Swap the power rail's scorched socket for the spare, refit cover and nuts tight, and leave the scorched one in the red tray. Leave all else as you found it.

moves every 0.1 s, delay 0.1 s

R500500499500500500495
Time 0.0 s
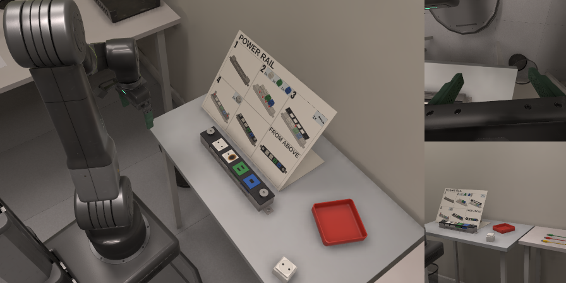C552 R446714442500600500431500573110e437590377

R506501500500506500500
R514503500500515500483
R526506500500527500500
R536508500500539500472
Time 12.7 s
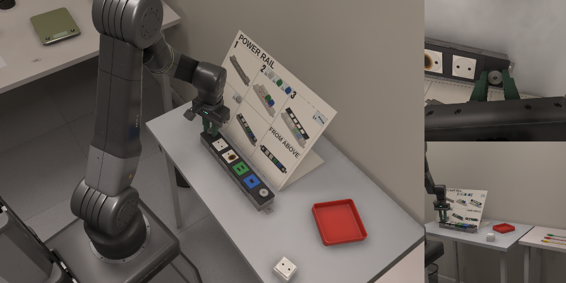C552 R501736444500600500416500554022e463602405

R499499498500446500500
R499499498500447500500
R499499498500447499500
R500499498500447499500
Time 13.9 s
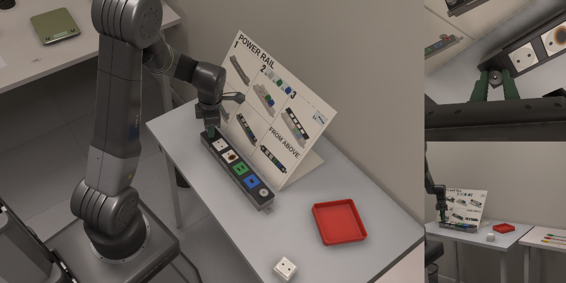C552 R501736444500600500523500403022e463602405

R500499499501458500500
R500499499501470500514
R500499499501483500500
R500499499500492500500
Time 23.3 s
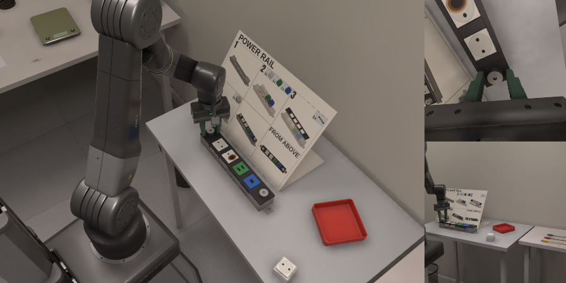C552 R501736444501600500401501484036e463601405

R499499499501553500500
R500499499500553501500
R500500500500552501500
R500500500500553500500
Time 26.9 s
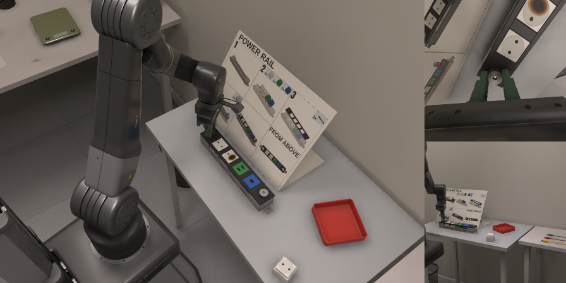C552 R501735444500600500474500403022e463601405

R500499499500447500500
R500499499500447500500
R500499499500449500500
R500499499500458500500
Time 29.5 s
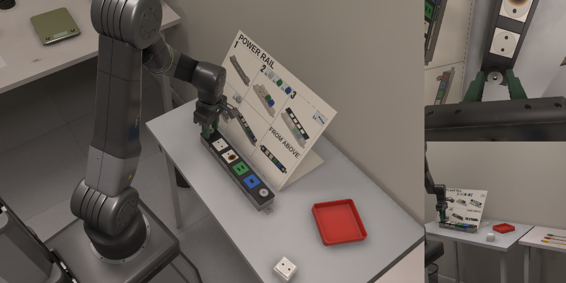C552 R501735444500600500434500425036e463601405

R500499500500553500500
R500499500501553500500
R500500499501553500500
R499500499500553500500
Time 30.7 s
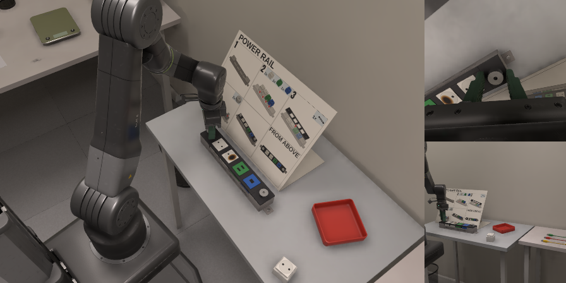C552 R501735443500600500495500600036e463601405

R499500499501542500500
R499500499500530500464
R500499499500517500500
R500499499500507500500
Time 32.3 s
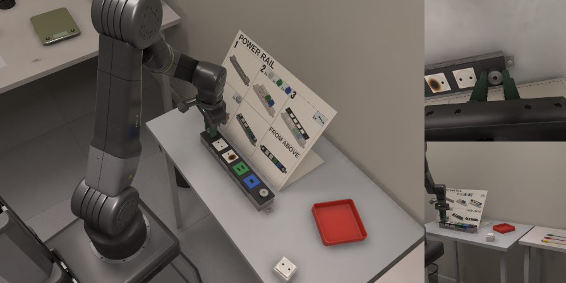C552 R501735444500600500444500583022e463601405

R499496499500447500500
R500496499500447500500
R500497499500448500500
R500497499500448500500
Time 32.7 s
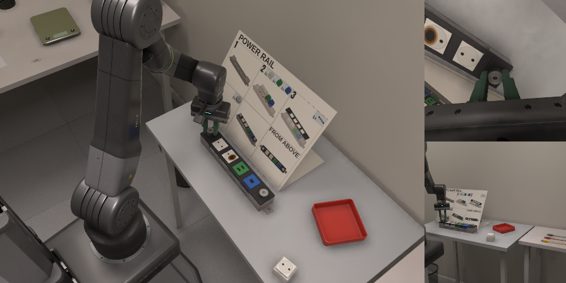C552 R501735444500600500402500520022e463601405

R500497499500448500500
R500497499500448500500
R500497499500447500500
R500497499500447500500
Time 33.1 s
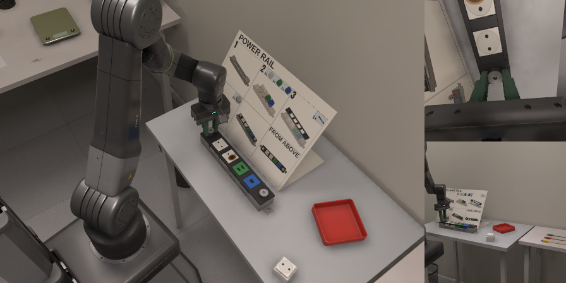C552 R501735444500600500416500445022e463601405

R500497499500448500500
R500497499501448500500
R500497499501448500500
R500497499500448500500
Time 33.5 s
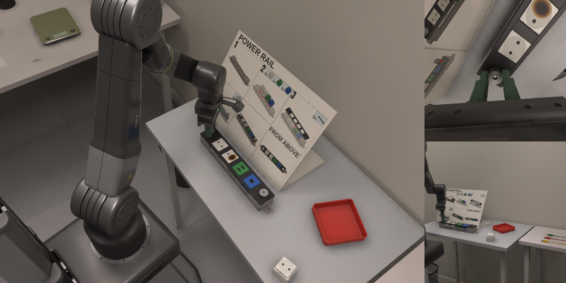C552 R501735444500600500479500402022e463601405

R500497499500447500500
R500497499501449500500
R500497499500459500500
R500499499500470499500
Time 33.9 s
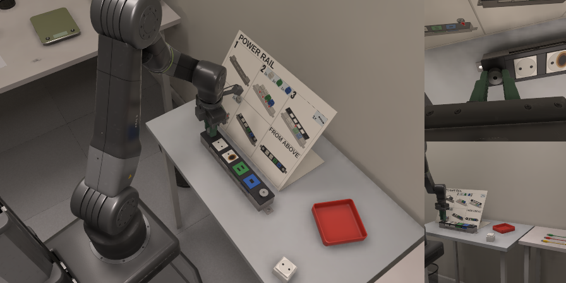C552 R501734444500600500554500416022e463601405

R499500499500484500500
R499500499500495500500
hold
hold
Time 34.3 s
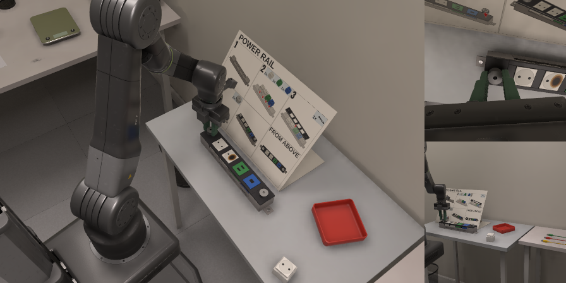C552 R501734444500600500575500434022e462601405

R500492499500509500500
R498485499501519500500
R490484502501531500500
R479488504500541500500
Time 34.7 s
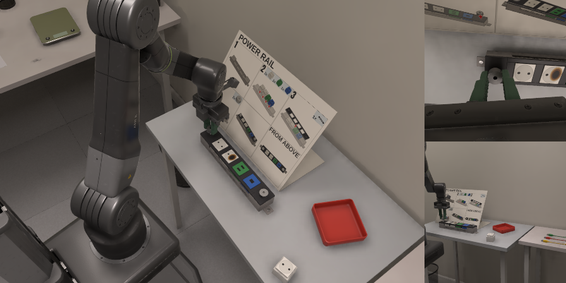C552 R501731444500600500565500424022e461600402

R471493506499547500500
R467500507500548501500
R471508507501549501500
R477516505500549500500
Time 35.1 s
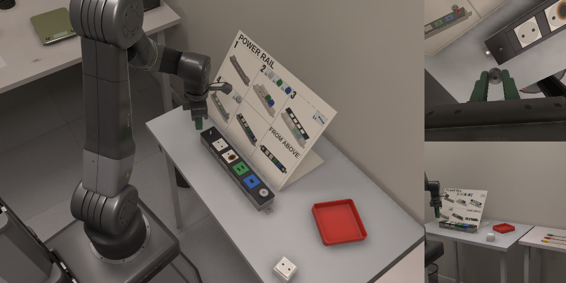C552 R490729446500600500505500400022e455598400

R486525503500549500500
R494530501500547500500
R499528499501539501500
R500523499501529500500
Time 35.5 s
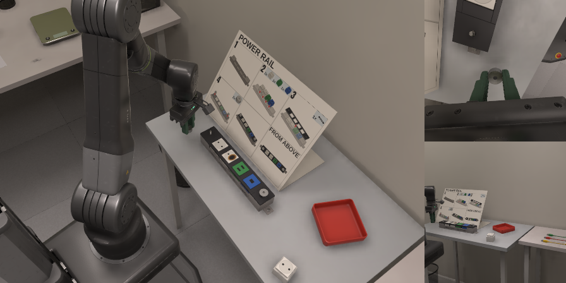C552 R483739448500600500438500422022e454601409

R500517499500517500500
R499512499500506500520
R500506499
R500502499
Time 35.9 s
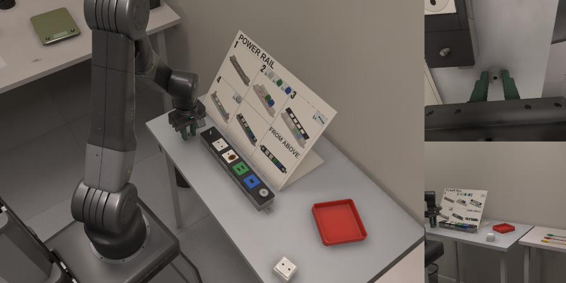C552 R483747448500600500418500442022e456606416

hold
hold
hold
hold
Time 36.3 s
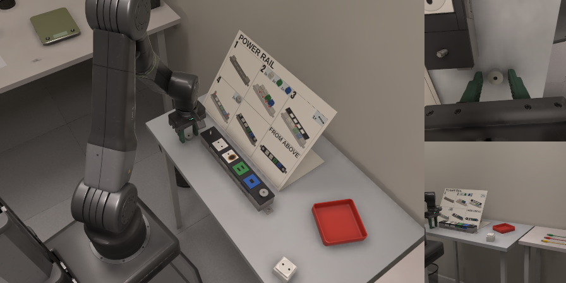C552 R483748448500600500419500442042e456606416

hold
R500491499500509500500
R500482499500520500500
R500472499500532500500
R501465498500542500500
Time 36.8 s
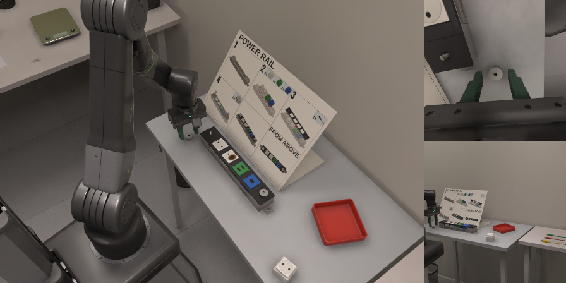C552 R483743448500600500409500459042e455604413

R504465495500548500500
R507469491500550500500
R513477485500550500500
R518484480500549500500
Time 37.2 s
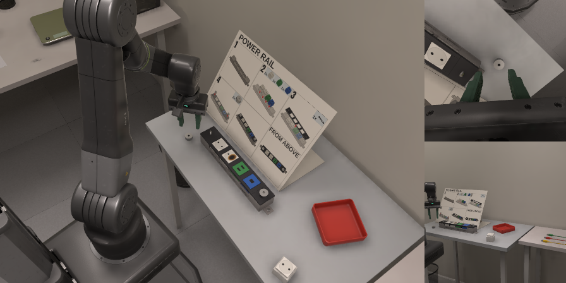C552 R485729445500600500404500529042e453597400

R523492474500550500500
R526497471500550500500
R528499469500550500500
R529500469500550500500
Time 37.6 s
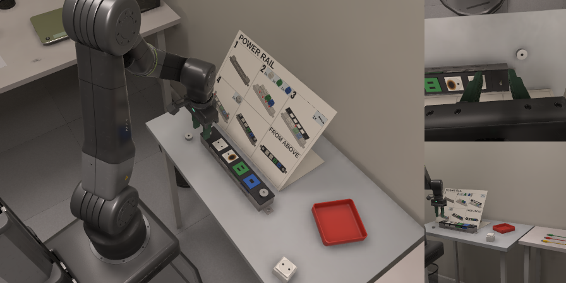C552 R496726434500600500450500586042e455595393

R529500468500549500500
R528499469500549500500
R528499469500550500500
R529500469499550499500
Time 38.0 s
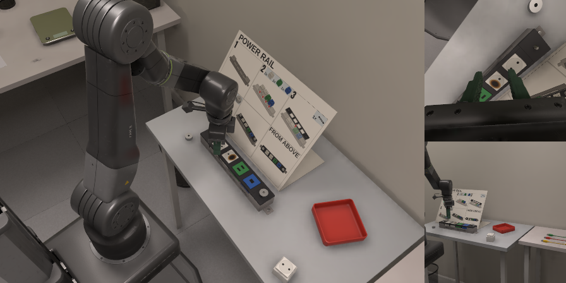C552 R508726421499600501522499598042e460594388

R529500469499549499500
R528500469500549500500
R528500468500550500500
R528500468499550500500
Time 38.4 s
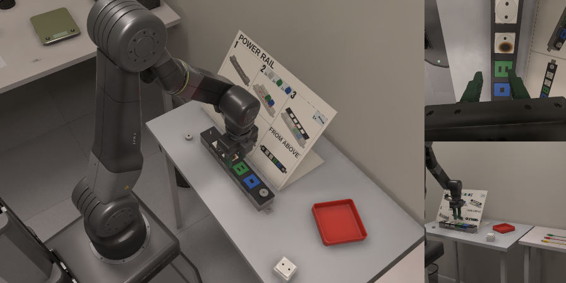C552 R521726407499600501582500557042e467595384

R528499469499549499500
R528499469499549499500
R527499471500547500500
R524501474500543500500
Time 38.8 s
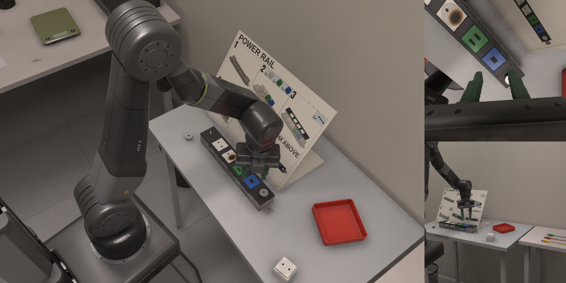C552 R533726394500600500599500486042e473596380

R516504482499533499500
R507506491499522499500
R502504498500511500500
R500501500500503500500
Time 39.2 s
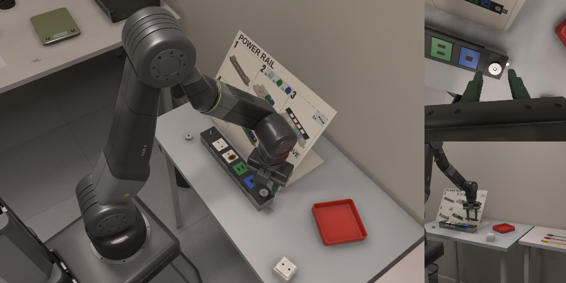C552 R539728387500600500584500445042e479598378

hold
hold
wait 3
R499499501
hold
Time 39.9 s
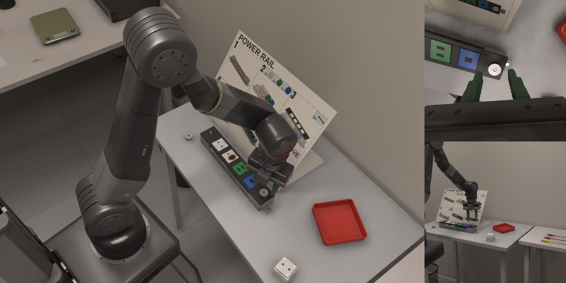C552 R539728388500600500583500445042e480598378

hold
hold
R498509499
R498518499
R499520500
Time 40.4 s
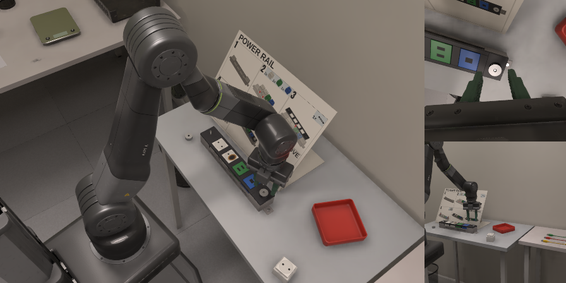C552 R539729388500600500583500445042e481599379

R499516500
R499509500
hold
hold
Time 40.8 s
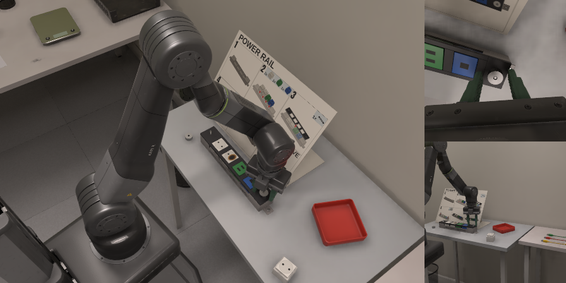C552 R539736388500600500583500445042e486602381

R499500500500500500460
R499500499500500500460
R499499499500500500460
R499499500
hold
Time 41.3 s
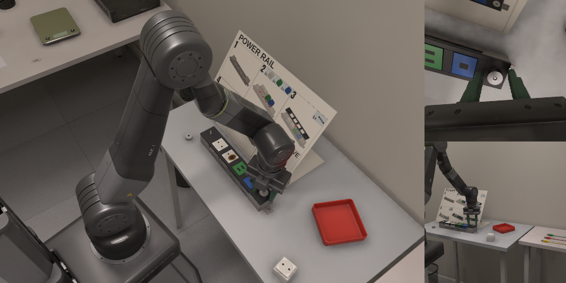C552 R539736388500600500583500445042e486602381

R499500500500500499477
R499500500500499499500
R499499500500492500500
R499499500500483500500
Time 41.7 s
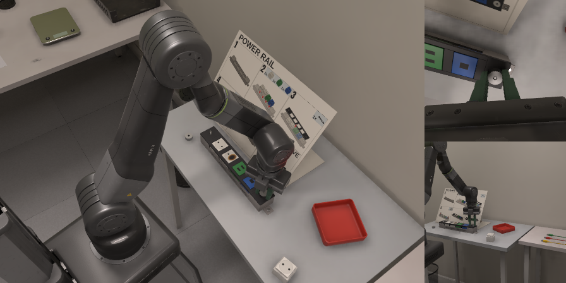C552 R539736388500600500584500445022e486601381

R499499500500467500500
R499499500500454500500
R499499500500448500500
R499499500500446500500
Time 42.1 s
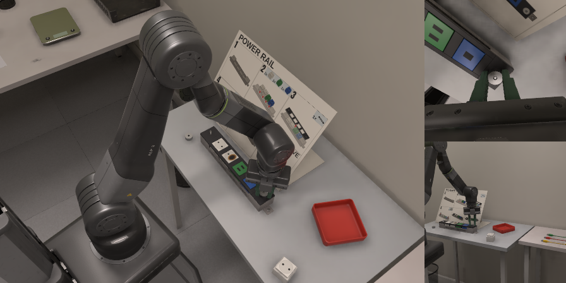C552 R539736388500600500599500487022e486601381

R499499500500446500500
R499499500500447499500
R499499500500447499500
R499499500500446499500
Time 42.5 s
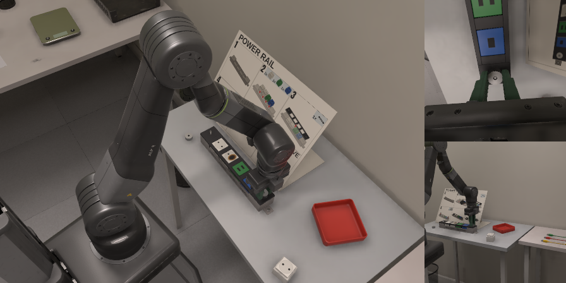C552 R539736388500600500578500562022e486602381

R499499500500446499500
R499499500500446500500
R499499500500447500500
R499499500500447499500
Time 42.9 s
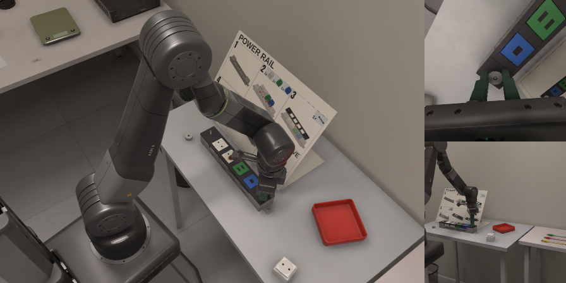C552 R539736388500600500509500600022e486602381

R499499500500446499500
R499499500500446500500
R499499500500447500500
R499499500500447500500
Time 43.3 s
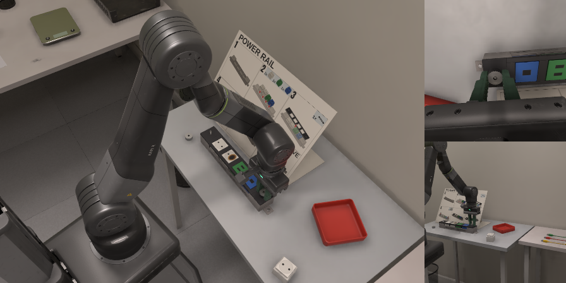C552 R539736388500600500435500576022e486601381

R499499500500446500500
R499499500500446500500
R499499500500446500500
R499499500500447500500
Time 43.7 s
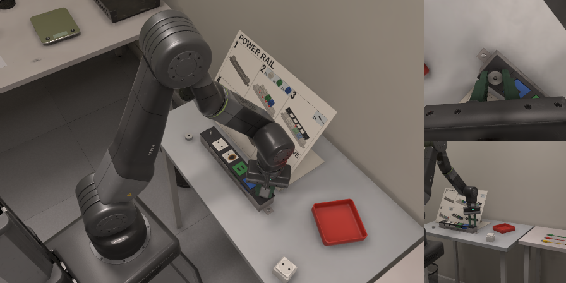C552 R539736388500600500400500507022e486601381

R499499500500447500500
R499499500500446500500
R499500500500446500500
R499500500500447500500
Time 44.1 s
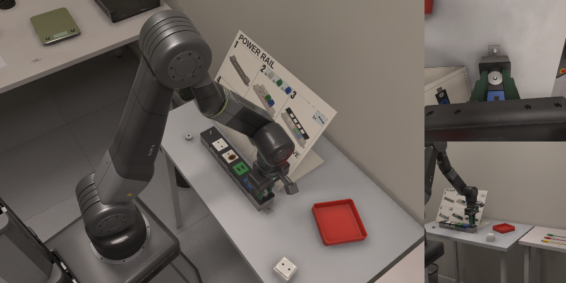C552 R539736388500600500426500433022e486601381

R499500500500447500500
R499500500500448500500
R499500500500457500500
R499500500500469500514
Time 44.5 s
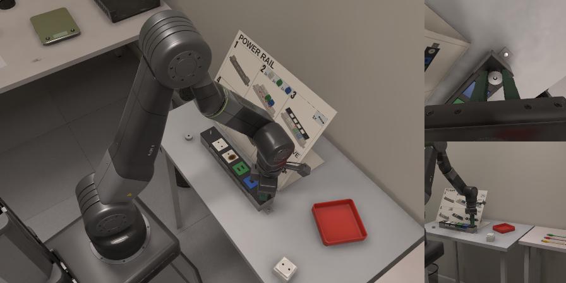C552 R539736388500600500495500400022e486601381

R499500500500482500500
R499500500500493500500
R499500500500498500500
hold
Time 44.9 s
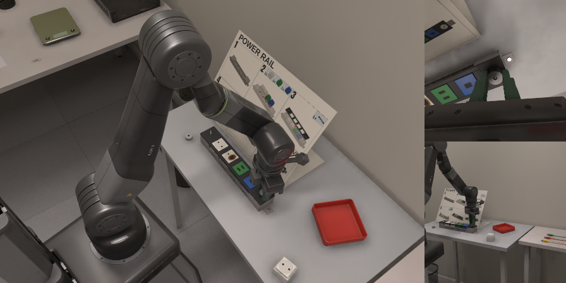C552 R539736388500600500526500403032e486601381

hold
hold
hold
R500499500500508500500
R500499500500518500500
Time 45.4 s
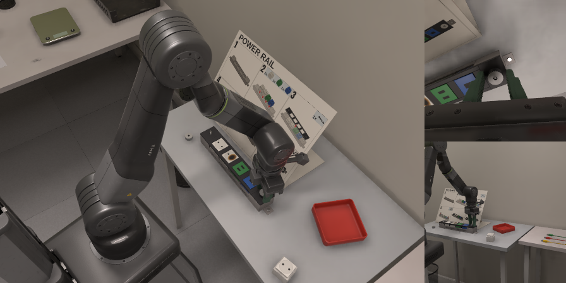C552 R539736388500600500525500403036e486602381

R499499500501533500500
R499499499500546499500
R499499499500551500500
R499500500500552500500
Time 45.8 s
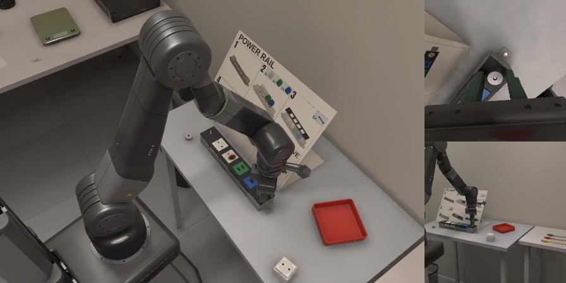C552 R539736388500600500471500404036e486601381

R499500500500553500500
R499499500500553500500
R499499500500553500500
R499499500500553500500
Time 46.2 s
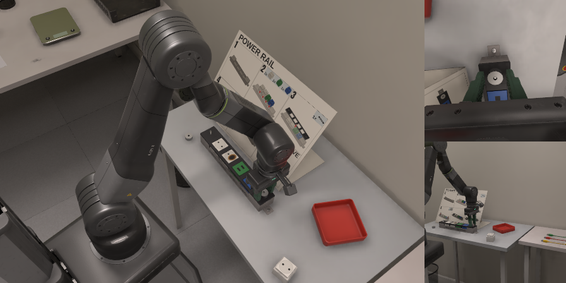C552 R539736388500600500412500453036e486601381

R499500500500553500500
R499500500500553500500
R499500500500553500500
R499499500500553500500
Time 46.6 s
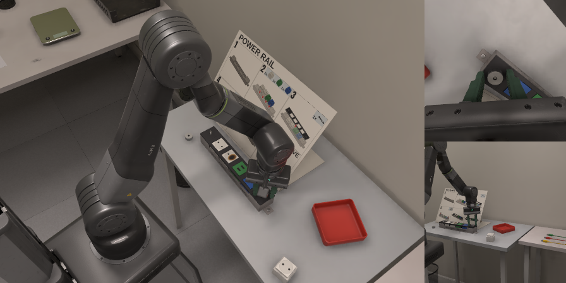C552 R539736388500600500405500530036e486601381

R500499500500553500500
R500499500500552500500
R499500500501552500500
R499500500501553500500
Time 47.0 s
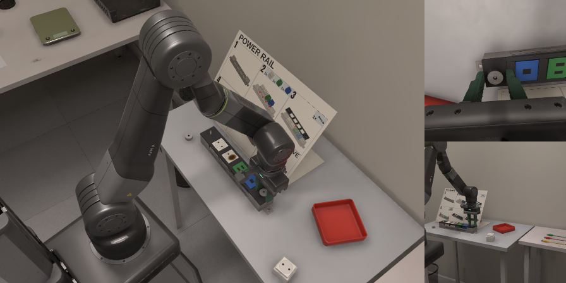C552 R539736388500600500454500589036e486601381

R499499499500553500500
R499499499500553500500
R499499500500553500500
R499499500500553500500
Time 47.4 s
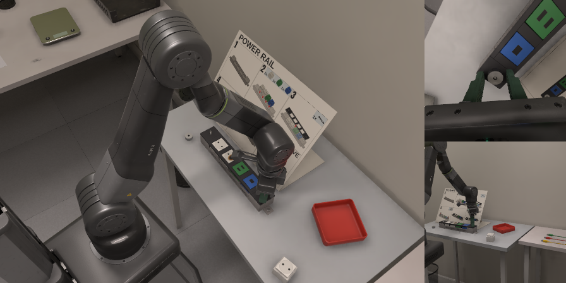C552 R539736388500600500531500595036e486601381

R499500500500553500500
R499500500501553500500
R499499500501553500500
R499499500500553500500
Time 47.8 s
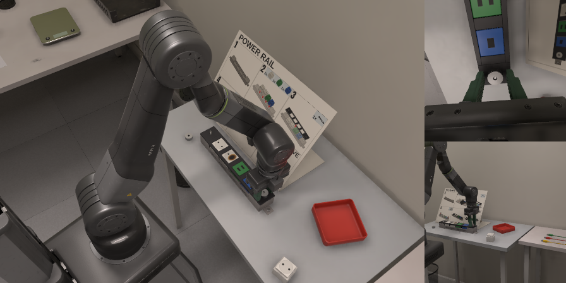C552 R539736388500600500589500545036e486601381

R499499500500552500500
R499500500500551500500
R499500500500542500500
R500499500500530500464
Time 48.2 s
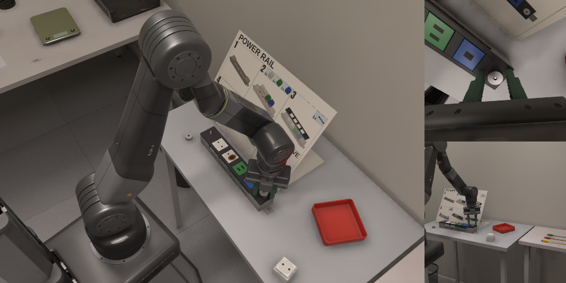C552 R539736388500600500596500471036e486601381

R500499500500517500500
R499499499500508500500
hold
R499499500500499499500
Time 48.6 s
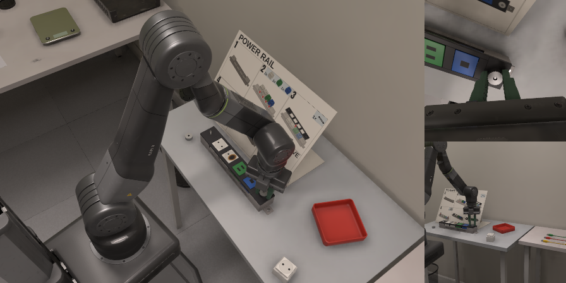C552 R539736388500600500587500450022e486601381

R499499500500492499500
R499499500500482500500
R499499500500467500500
R499499499500455500500
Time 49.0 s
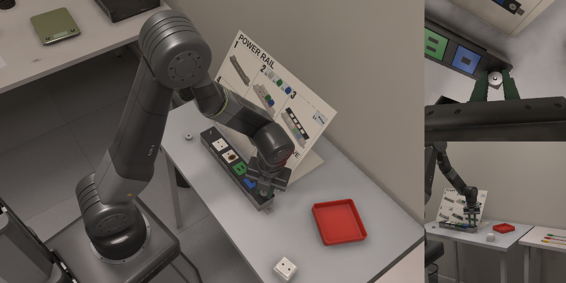C552 R539736388500600500595500467022e486601381

R499499499500449500500
R499499499500447499500
R499499500500447499500
R500499500500447499500
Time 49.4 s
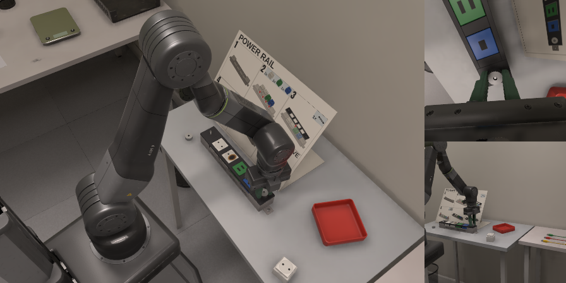C552 R539736388500600500591500542022e486601381

R500499500500447499500
R500499500500447499500
R500499500500447499500
R500499500500447499500
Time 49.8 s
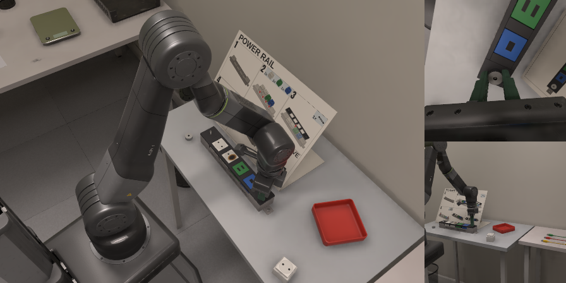C552 R539736388500600500534500594022e486601381

R500499500500447499500
R500499500500447499500
R500499500500447499500
R500499500500447499500
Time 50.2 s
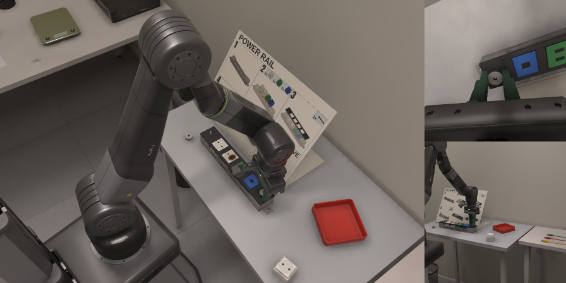C552 R539736388500600500457500590022e486601381

R500499500500447499500
R500499500500447499500
R500499500500447499500
R500499500501447500500
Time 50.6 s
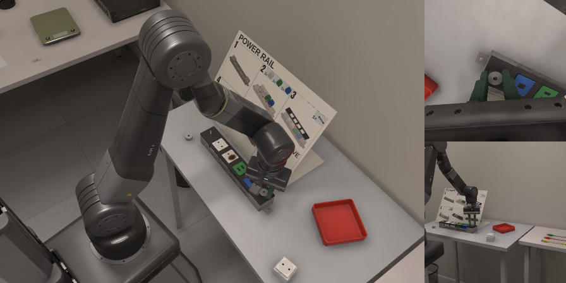C552 R539736388500600500406500533022e486601381

R500499500501447500500
R499499500500447499500
R499499500500447499500
R499499500500448500500
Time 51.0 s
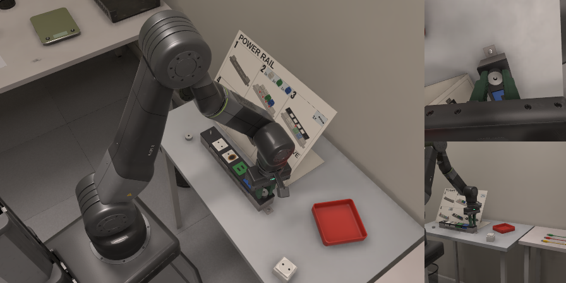C552 R539736388500600500410500456022e486601381

R499499500500447500500
R499499500500447500500
R499499500500447500500
R499500500500449500500
